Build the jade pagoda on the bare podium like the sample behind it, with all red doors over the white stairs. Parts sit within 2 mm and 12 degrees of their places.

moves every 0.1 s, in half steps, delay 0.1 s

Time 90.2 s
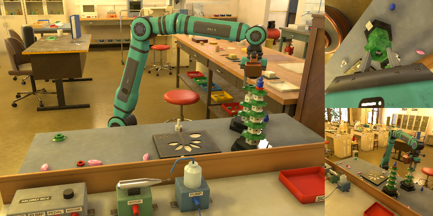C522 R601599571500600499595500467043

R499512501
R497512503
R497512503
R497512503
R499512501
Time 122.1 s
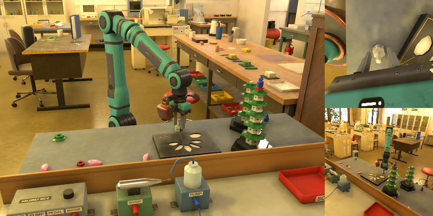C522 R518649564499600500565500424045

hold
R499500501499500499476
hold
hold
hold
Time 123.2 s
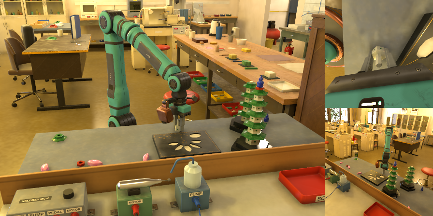C522 R518650564500600500565500424032

R519420503500484500500
R538396505500468500500
R557392506500446500500
R570396507501428499500
R577408508501416499500
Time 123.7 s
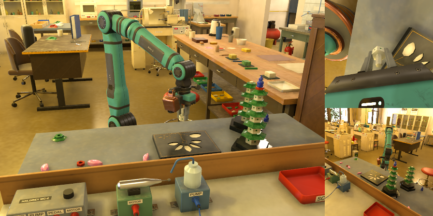C522 R525633564500600499581500441032

R582416507501412499500
R585422510500410500500
R588428510500408500500
R590430511500408500500
R591430510501408499500
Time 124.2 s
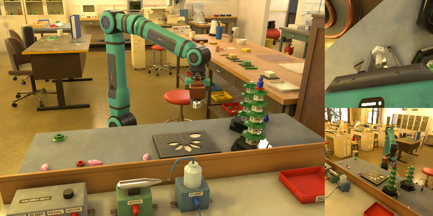C522 R542619566500600500600500497032

R591432510501408499500
R591432510501408499500
R591434510501408499500
R591432510500408500500
R591432510500408500500
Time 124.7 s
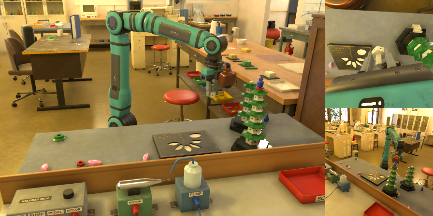C522 R560606567500600500583500555032

R591432510500408500500
R591432510501408499500
R591434510501408499500
R591436510501408499500
R594438510500408500500
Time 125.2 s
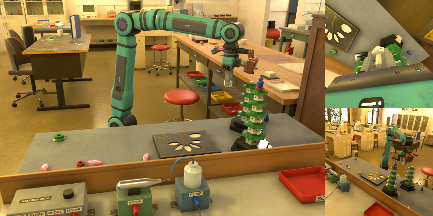C522 R578594569500600500536500593032

R597440509500412500500
R601448511500420500500
R595468511501436499500
R588490510501454499500
R561512507
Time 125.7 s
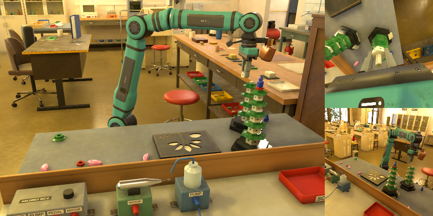C522 R596586570500600500487500599032

R538522505500488500500
R516518503
R504510504
hold
hold
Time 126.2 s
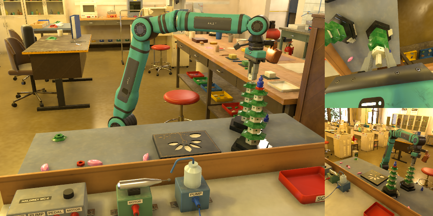C522 R601589571499600500481500598032

hold
R499498501
R499500501501498499500
R499504501500498497500
R499508501
R497510503
R497512503
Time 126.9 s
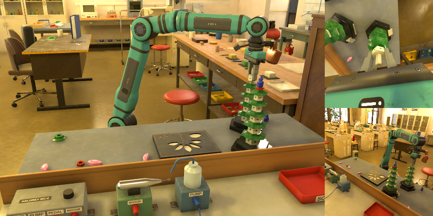C522 R602590571500600500481500598032

R497514503
R497512500
R499508501
R499504501
R499502501500500500513
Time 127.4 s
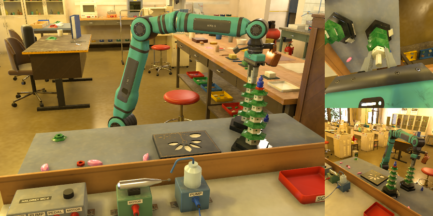C522 R601593571501600500481500598032

hold
hold
hold
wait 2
R497474503
R497448503
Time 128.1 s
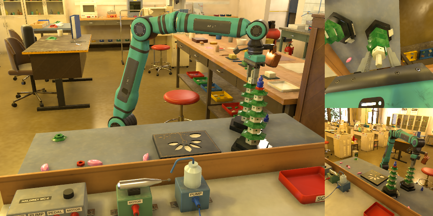C522 R602593571500600500481500598045

R497414503
R492396500
R467406497
R432432492
R386468489
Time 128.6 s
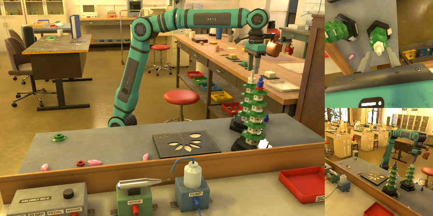C522 R600579570501600500480500598045

R352498485500498500500
R331520481500496500500
R323536480
R322544479500494500500
R321548480
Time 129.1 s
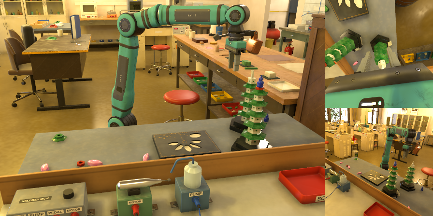C522 R571580567501600501479500598045

R319550479499494501500
R318550480499494501500
R319550479499494501500
R319550479499494501500
R319550479499494501500
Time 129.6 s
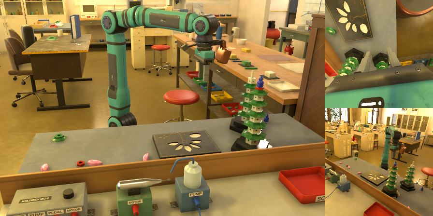C522 R537590562501600501475500597045

R319550479499494501500
R321550480499494501500
R319550479499494501500
R319552479499494501500
R319552479499494501500
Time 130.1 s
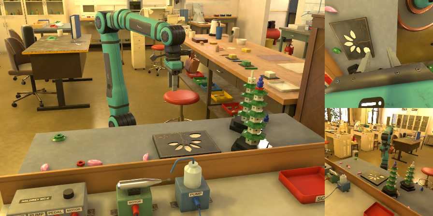C522 R503600558501600500471500596045

R319552479499494501500
R321550478499494501500
R321550478
R321550478500494503500
R321550478
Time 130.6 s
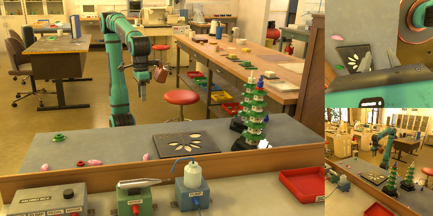C522 R469610553502600500467500595045

R321550478500494503500
R319550479499494501500
R319550479497494503500
R318550478497494503500
R318550478499494504500
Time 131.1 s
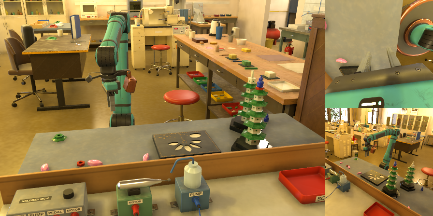C522 R435620549502600500464501593045

R318552478500494503500
R321554478
R325556479500496503500
R332558480
R352560482
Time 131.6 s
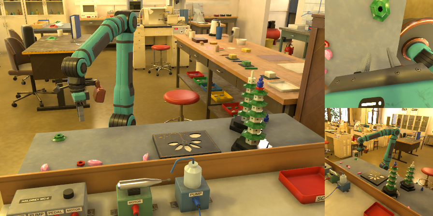C522 R402631545502600500460501592045

R379560485500498503500
R415554490
R447544493
R471528496
hold
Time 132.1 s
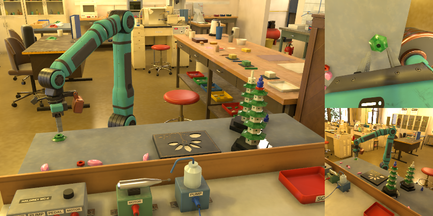C522 R382642542501600500459500591045

hold
hold
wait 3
R504498501
hold
R504498501
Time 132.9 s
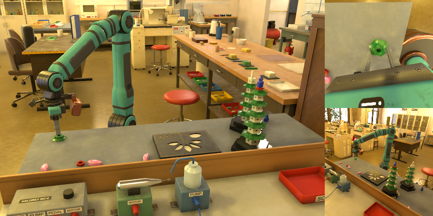C522 R381643542500600500460500591045

hold
hold
R501512501
R504526501
R504534501
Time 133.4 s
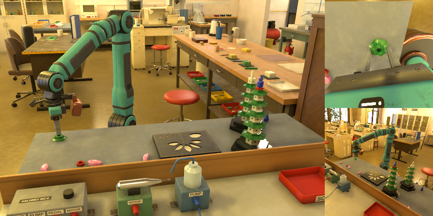C522 R382645542500600500460500591045

R503532503
hold
R500510503499500501500
R501502501
R501500501499500501478
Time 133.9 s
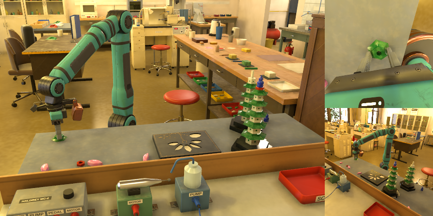C522 R382649542500600500460500591045

hold
hold
hold
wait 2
R501476501
R506452503
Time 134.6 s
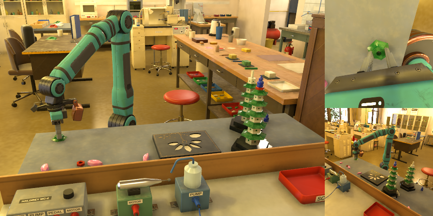C522 R382649542500600500460500591033

R530420506
R560398508
R598394514
R627398518500502500500
R645412521501504499500
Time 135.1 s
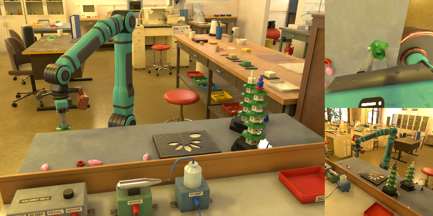C522 R394632543499600499460500592033

R657422524500504497500
R664432525500506497500
R667436524
R670438524500506497500
R670440524500506497500
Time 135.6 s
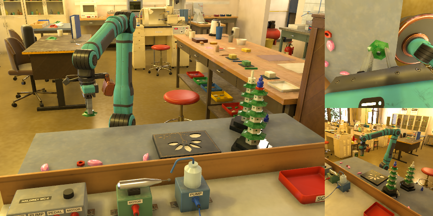C522 R424619547499600500463500593033

R670440524
R670440524500506497500
R668440523
R668440526500506497500
R670438524500506497500
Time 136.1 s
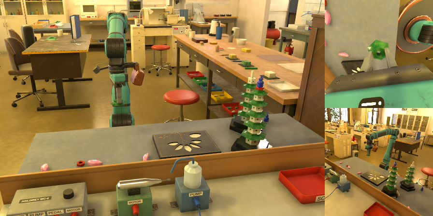C522 R456607551499600499466500594033

R670440524501506499500
R670440524501506499500
R670440524501506499500
R670440524500506497500
R670440524500506497500
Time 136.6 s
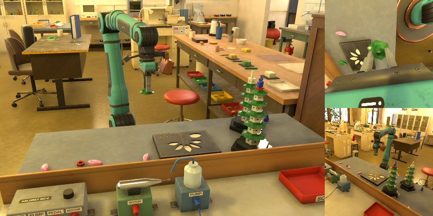C522 R488596556499600500470500596033

R670440524
R670440524501506499500
R671440526
R672440524501506499500
R671440526499506499500
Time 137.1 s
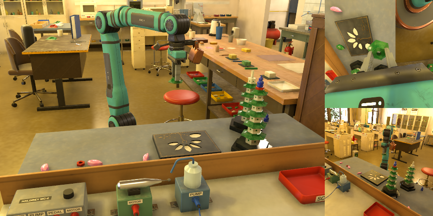C522 R520585560499600500474500597033

R670442524499506499500
R670444524499506499500
R671446523501506499500
R672450524501506499500
R674454526501506499500
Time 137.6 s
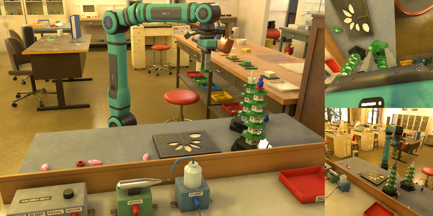C522 R552574564499600499478501597033

R675462524
R675470524501504499500
R671482523501504499500
R663494523
R641508523
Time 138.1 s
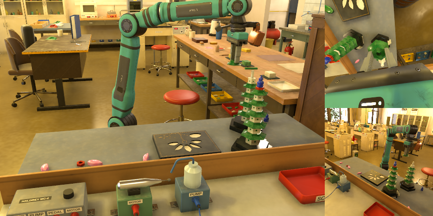C522 R585569568500600500481500598033

R616520518499502499500
R579528515
R546530509
R522522506
hold
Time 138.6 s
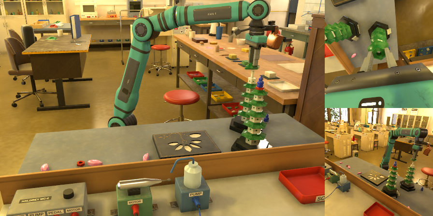C522 R601574571500600499482501598033

hold
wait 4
R496496502
hold
R494496503
hold
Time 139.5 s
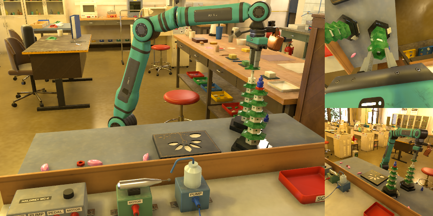C522 R602575571500600499482501598033

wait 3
R499498501
R499500501
R499504501
R499508501
R499510501
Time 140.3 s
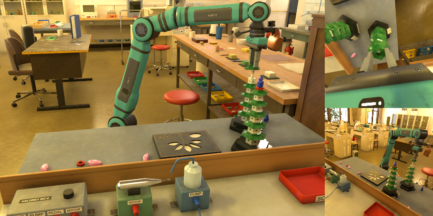C522 R601575571500600499482501598033

R497512503
R497512503
R497512503
R499512501
R499514501
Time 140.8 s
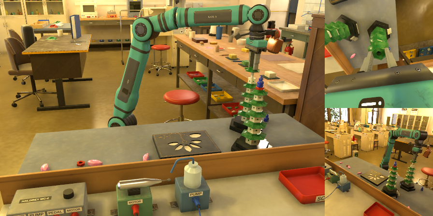C522 R601578571500600499482501598033

R497514500
R496514502
R496512502
R497512503
R499512501
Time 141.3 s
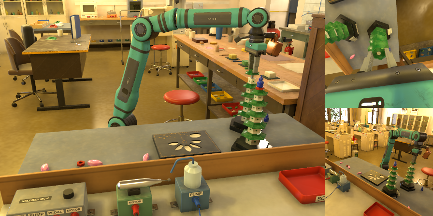C522 R601581571500600499482501598033

R499514501
R499514501
R497514503
R497510503
R497506503
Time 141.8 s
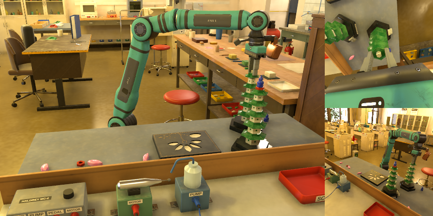C522 R601585571500600499482501598033

R499502501
R499500501501500501513
hold
hold
hold
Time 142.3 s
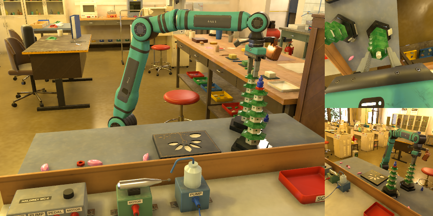C522 R601586571500600500482500598046

hold
hold
R497474503
R494452500499500499495
R480436495
R458438484
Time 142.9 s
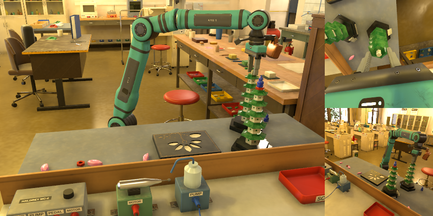C522 R601581571500600500482500598041

R422460467
R387488452500502500505
R358516439500506500500
R344534434500508500495
R338546431500512500500
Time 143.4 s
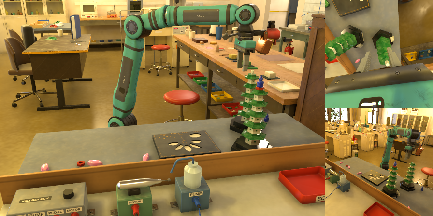C522 R581579561500600500484500599046

R338552431500512500500
R338554431500514500500
R338554431500512500500
R337554430499514501500
R335554432499512501500
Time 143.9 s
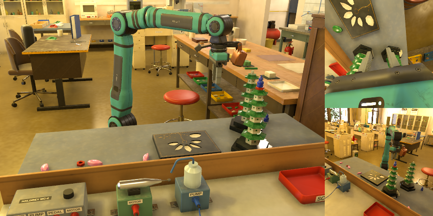C522 R550589548501600501492499600041

R337556430499514501500
R337556430499514501500
R337556430499514501500
R337554430499514501500
R337554430499512501500
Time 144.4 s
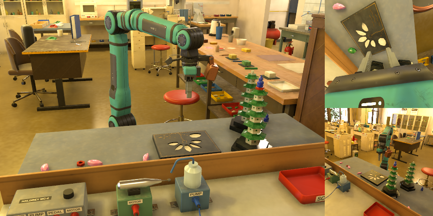C522 R520600534501600501501499600041

R337554430497512500500
R337556430499512501500
R338556429499514501500
R338556429499514501500
R338556429499514501500
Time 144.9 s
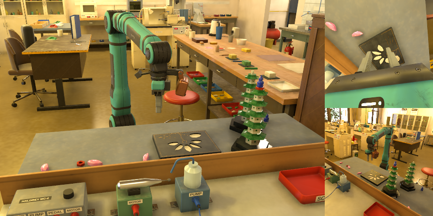C522 R489611520501600500510500600041

R335556429499514501500
R336556427499514501500
R335556429499512501500
R338556429499512501500
R338556429499512501500
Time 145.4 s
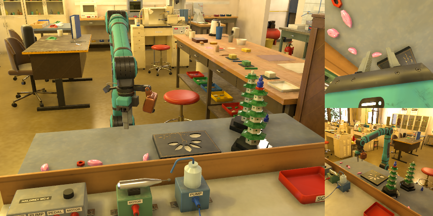C522 R458622506501600500518500598041

R338558429499512501500
R342560430499512501500
R350564434
R371566443499506501500
R394564453
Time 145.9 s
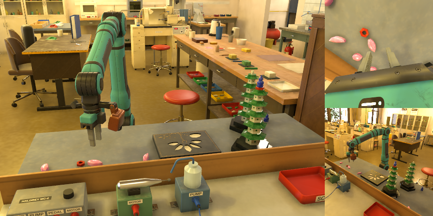C522 R429634493502600500525500597041

R426554468
R454544480
R477528490
hold
hold
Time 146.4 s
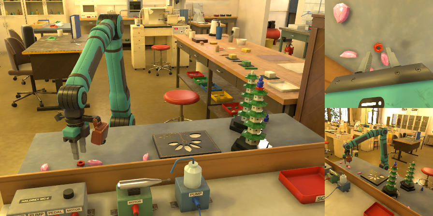C522 R420643489501600499526500597041

hold
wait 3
R503498503
R504498501
hold
hold
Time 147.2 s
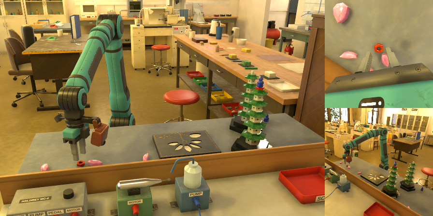C522 R420643489501600499526500597041

hold
R500518503501502501500
R500538503
R500548503
R500544503
R500528503
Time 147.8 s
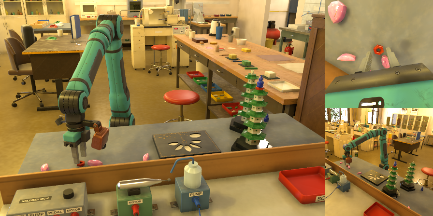C522 R420649489500600500526500596041

hold
hold
R500500500500500500476
hold
hold
